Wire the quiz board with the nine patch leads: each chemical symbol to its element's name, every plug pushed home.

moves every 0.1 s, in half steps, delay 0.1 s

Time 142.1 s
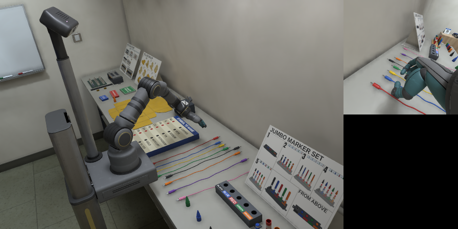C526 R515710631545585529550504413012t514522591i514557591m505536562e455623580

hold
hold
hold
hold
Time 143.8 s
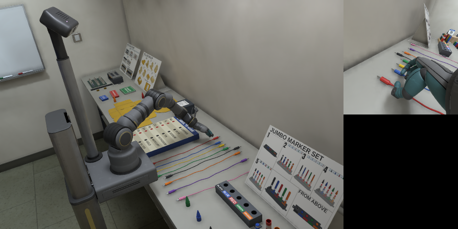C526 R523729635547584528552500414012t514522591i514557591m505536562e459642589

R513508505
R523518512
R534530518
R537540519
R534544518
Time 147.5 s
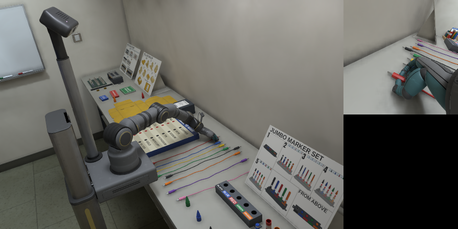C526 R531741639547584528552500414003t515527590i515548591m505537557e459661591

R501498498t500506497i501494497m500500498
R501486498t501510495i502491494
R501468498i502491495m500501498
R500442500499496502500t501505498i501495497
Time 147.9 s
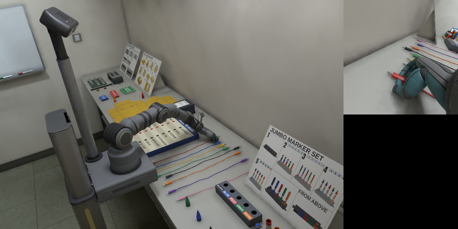C526 R531741639546584528552500414003t515527589i515548591m505537554e459661591

R500420500496494505500
R503394499490482513500t501506498i500494497
R503374499483472521500t501508497i501493496
R488358502475458531500t502509496i502491495
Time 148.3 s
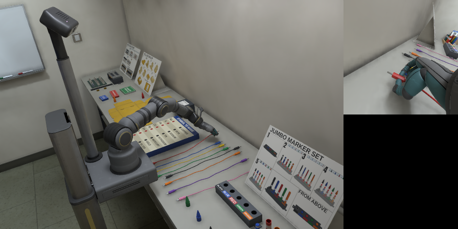C526 R531730639543586528555500416003t515527589i515548591m505538553e461651589

R465354506465446538500t502511495i502490494
R426372511453434542500t502512494i502489493
R389398518444426544500t502513494i502487492
R361430524434420540500
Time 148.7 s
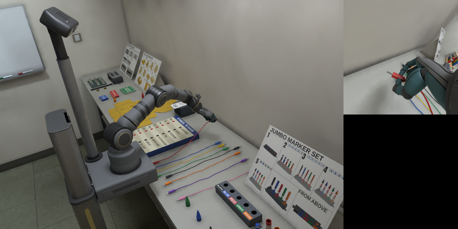C526 R526709640520596521575499433002t515528589i517548591m505538553e461633582

R345454526428418536500t502514494i502486492
R335474529422416527500
R331486529421416520500
R327496530418416510500
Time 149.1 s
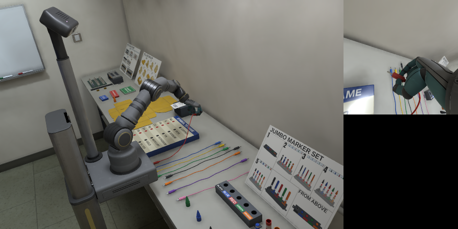C526 R503700643499599488596498472002t515528589i515547591m505538553e456626583

R325502529420418500500
R323508528424422491500
R324512526431426485500
R330520522441434481500t501510495i502490494m500500499
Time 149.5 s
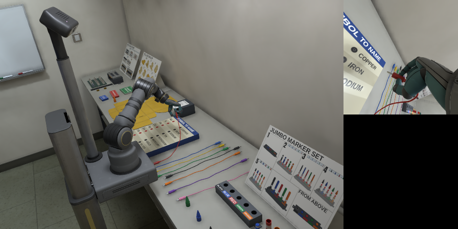C526 R476699647511585448598499518002t515528590i515547591m505538553e445627592

R344530517450444480500t501506498i501494497
R383552511464458483500
R424574506475470488500i500493496
R462584502486482492500
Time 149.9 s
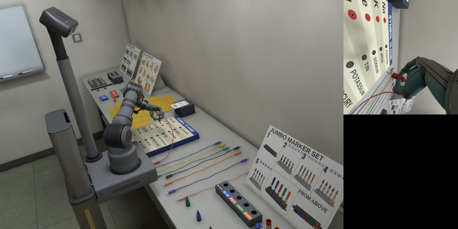C526 R452703650538565434587500550003t515528590i515548592m505538552e431633600

R485584500
R496570499
R498556499
R501536498
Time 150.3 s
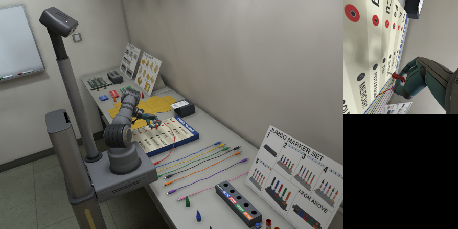C526 R447716651545559433583500556003t515528590i515548592m505538552e427643604

R503518499500500500500
hold
hold
hold
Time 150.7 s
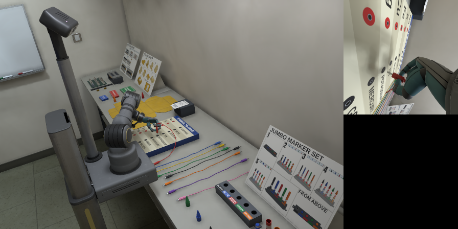C526 R447720651546559433583500556003t515528590i515548592m505538552e426646605

hold
hold
R493500501
R488502504
R490506503
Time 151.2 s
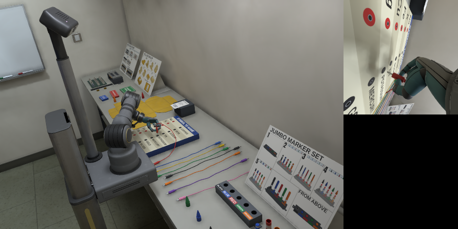C526 R447720651546559433583500556003t515528590i515548592m505538552e426646605

R498506499
R505508498
R510508497
R510510496
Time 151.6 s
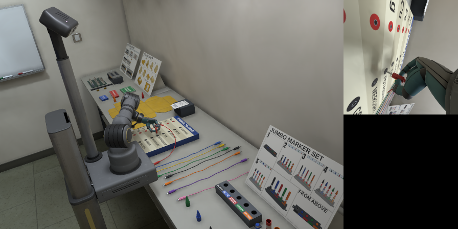C526 R446721651546558433583500556003t515528590i515548592m505538552e425647605

R510508496
R506508496
R503508499
hold
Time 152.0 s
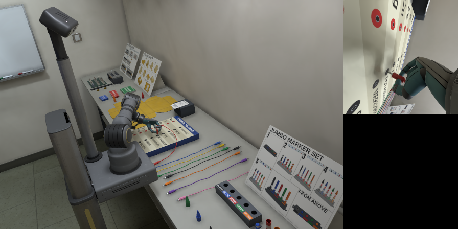C526 R447723651546559433583500556003t515528590i515548592m505538552e426648605

hold
R501502498t502507497
Rt502509496i502491495
Rt502510495i502490494
Rt503512495i503488493
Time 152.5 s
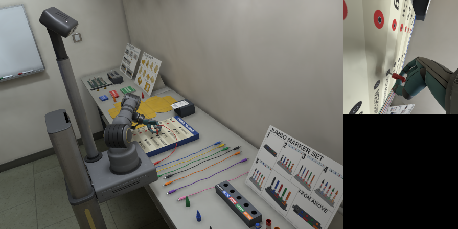C526 R447723651546559433583500556003t514528590i515548592m505538552e426649605

Rt503513494i503487492
Rt503514493i503486491
Rt503515492i503485490
R497500503503500503500t503516492
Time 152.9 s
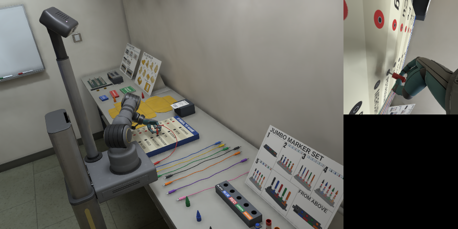C526 R447723651546559433583500556002t514528590i515547591m505538552e426649605

R491502505507500505500
R491508505509500506500
R493514501510500508500
R496518499i503484489
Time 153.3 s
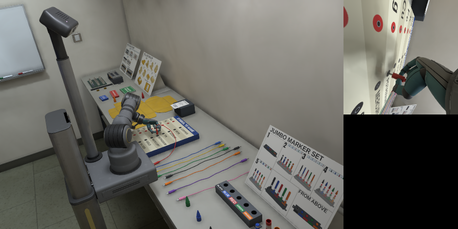C526 R446724652545561435583500556002t515528590i516548592m505538552e426648605

R497520497505498504500
R496516499501490503500
R497516497499480502500
R497514497499472502500e500474496
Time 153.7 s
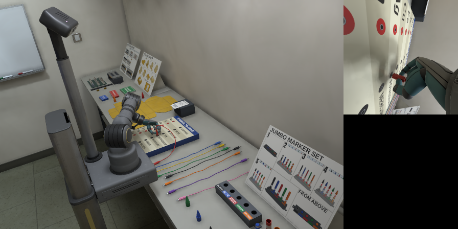C526 R446726652544564437582499557002t514528590i515548592m505538552e427648605

R497516497499468502500
R497514497499468502500
R497512497499468502500
R497512497499468502500
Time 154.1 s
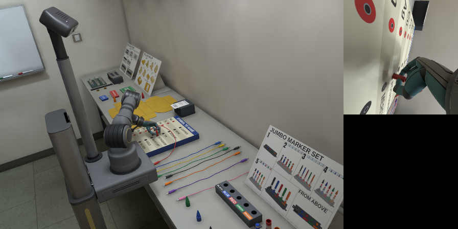C526 R446727652553564445572499569002t514529589i515548592m505538552e427644604

R497514497499468502500
hold
hold
R499512497497494501500
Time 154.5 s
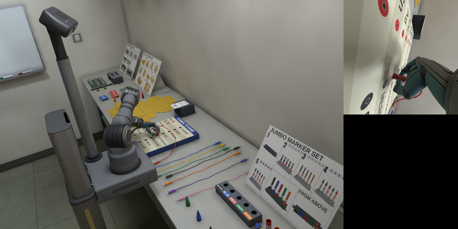C526 R446727653561564454561499579002t514529589i515548592m505538552e428639603

R500512496
hold
hold
R499506497t503512495i503487492
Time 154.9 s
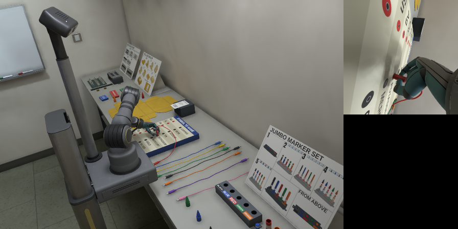C526 R446727653562564455559499581002t513529589i515548592m505538552e428639603

R499500497t501504499i501495498
R499498497t500499500i500501500
R499496497t500498500
R496484499t500497500i500501499
R492468503t500497500i500501499
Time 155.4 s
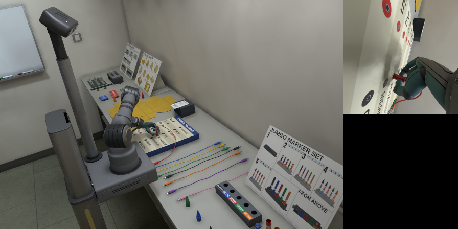C526 R446727653562564455559500581004t513527589i515551593m505538552e428638603

R480446511t499494500i499506499m500500502
R470432520t500495501i499508499m500499505
R458420529502496501500t501497501i499506500m500498506
R456416530502492501500i500502500m500499506
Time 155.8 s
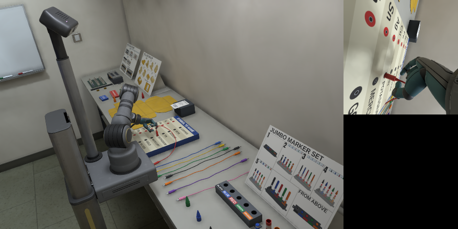C526 R442719655562564455558500581013t513522590i514557592m505537555e427635602

R466424514500478500500m500500505
R482440491497464501500m500500504
R500456457493446506500
R514472428487432510500
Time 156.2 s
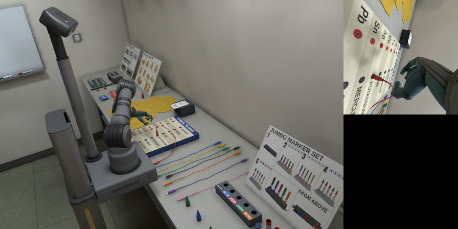C526 R437708657567564463547500588013t514522590i514558592m505536561e425627598

R523480404484422519500
R528488388482420529500
R530492383479428541500
R532496383479438548500
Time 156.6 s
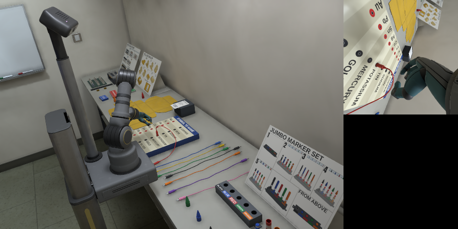C526 R441704644570570488507510599013t514522590i514558592m505536562e431609582

R532500388476450555500
R532502394475460557500
R526502413478472554500e457472429
R521500437486482546500e465486462
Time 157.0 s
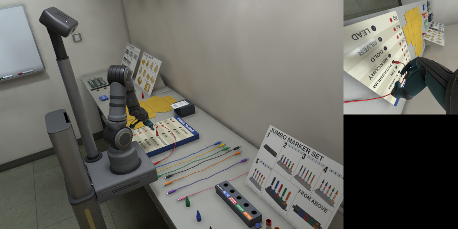C526 R445705627551586495475520595013t514522590i514558592m505536562e429596560

R516502455488490540500
R516504459488494536500
R516508459488494534500
R521516448483492547500
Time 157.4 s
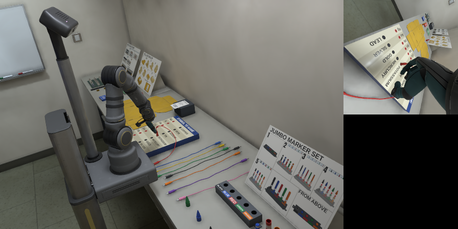C526 R446706620531595492465519592013t514522590i514558592m505536562e425595555

R528528436479490569500
R533542429474490587500
R535554430474488593500
R530564441477488585500
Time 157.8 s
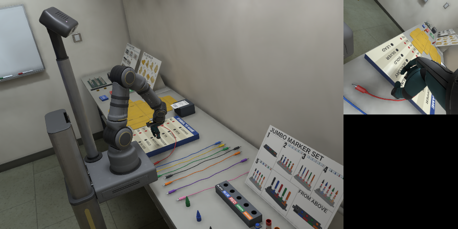C526 R449711610496598482454514587013t514522590i514558592m505536562e433597559

R523568453479486574500
R515568467486488557500
R509566478491490539500
R505560487495494524500
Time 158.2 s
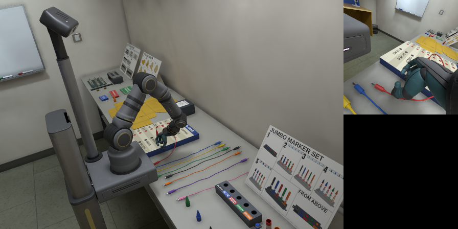C526 R451721603461587471444503583013t514522590i514558592m505536562e453612570

R503552493
R501538496e515532517
hold
R501508498
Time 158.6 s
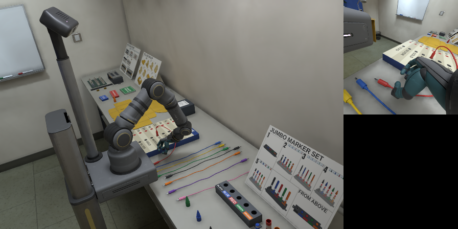C526 R452729601455584468442500582013t514522590i514558592m505536562e461622574

hold
hold
hold
R490508492
R479516483
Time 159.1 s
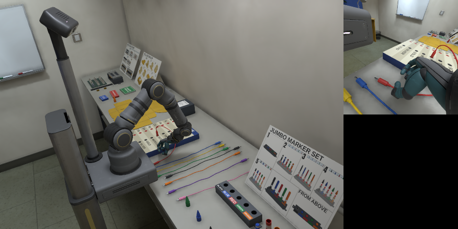C526 R452729601455584468442500582013t514522590i514558592m505536562e460623574

R467528474501502498500
R463536470501504498500
R465542473
R474542479
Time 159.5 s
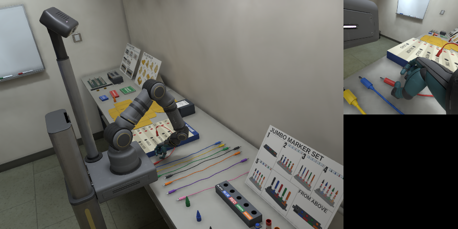C526 R447734598456584469443500582013t514522590i514558592m505536562e461623574

R484538487500502500500
R490530492
R496520494
R499510497
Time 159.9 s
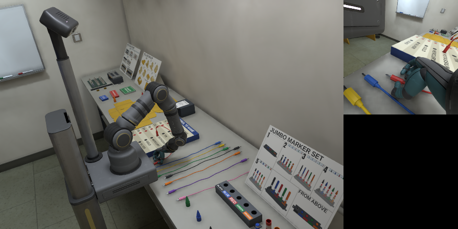C526 R444740596455584469444500583013t514522590i514558592m505536562e464627574

hold
hold
hold
hold
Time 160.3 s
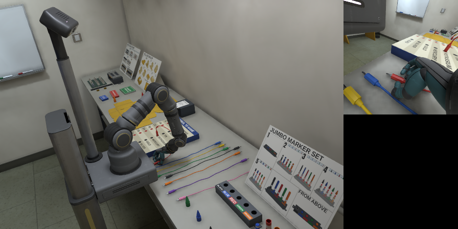C526 R444741596455584470444500583013t514522590i514558592m505536562e464628574

Rt501502501i500497500
Rt501504500i501495500
Rt501504500i501495500
Rt500503500i500495500
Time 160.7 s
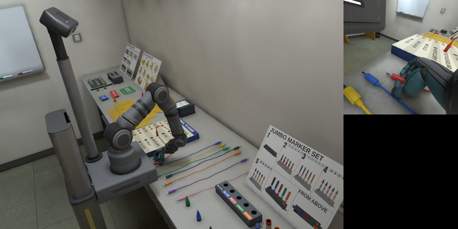C526 R444741596455584470444500583009t514524590i515554592m505536562e464628574

Rt500502500i500495500
Rt500502500i500495500
Rt500502500i501495500
Rt500499499i500498499
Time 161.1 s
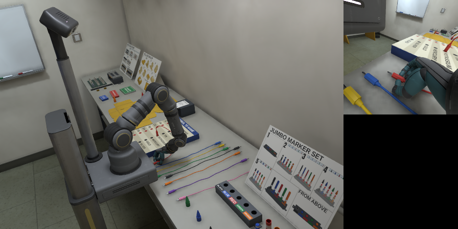C526 R444741596455584470444500583004t515526591i515549592m505536562e464628574

Rt500503498i501496497m500500499
Rt501507496i502493495m500500497
Rt501509496
Rt501509496i501492496m500500497
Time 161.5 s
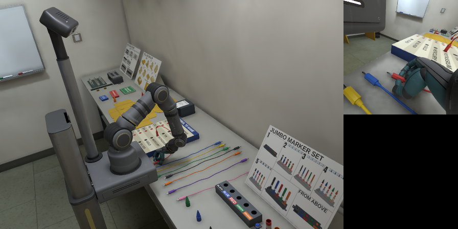C526 R444741596455584470444500583002t515527589i516548591m505536560e464628574

Rt501508497m500500497
hold
Rm500500497
hold
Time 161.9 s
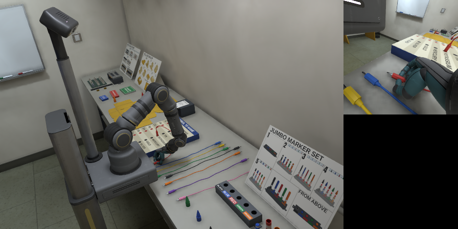C526 R444741596455584470444500583002t514527590i515547591m505536557e464628574

hold
R500484500t502513494i502488493m500501498
R499468504t502514493i503487492
R495446513501498498500t503515493i503486492
R489430522500494496500m500501499
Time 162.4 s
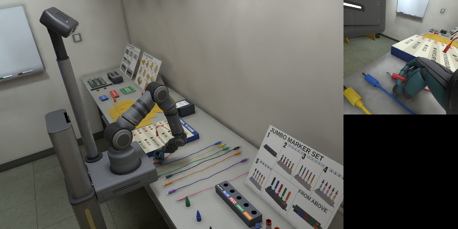C526 R444739596455584470444500583002t515528590i516547591m505537554e464626574

R481412537499484487500
R470398553499472476500t502515492
R460386572498462462500
R452380588497456454500
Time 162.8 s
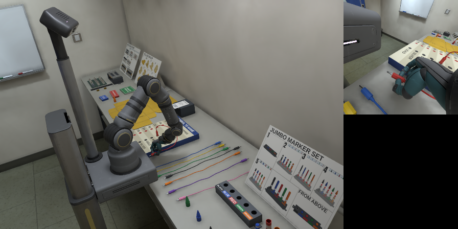C526 R441726601463587466439504579002t515528590i515547592m505538553e455615573

R444384602496458445500
R438392613498464441500
R433404624501476438500
R431414630507486438500e409482507
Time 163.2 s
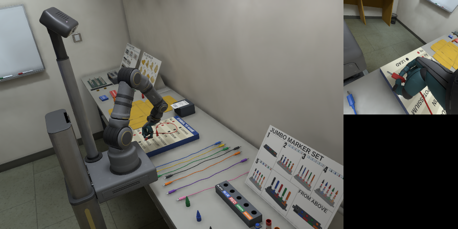C526 R435709616497591459426525563002t515528590i515547592m505538553e435603572

R430424636514500439500
R432432638520510439500
R440438644529522443500
R456448648538532444500
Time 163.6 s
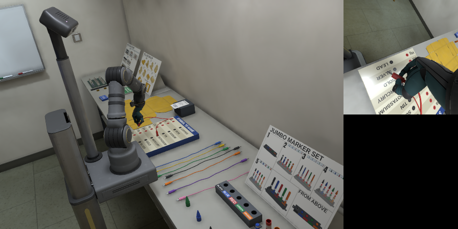C526 R425696637529588463436547561002t515528590i515547592m505538553e422602574

R487462650543542446500
R523476647548552446500
R565488634549558447500
R602496616551560447500
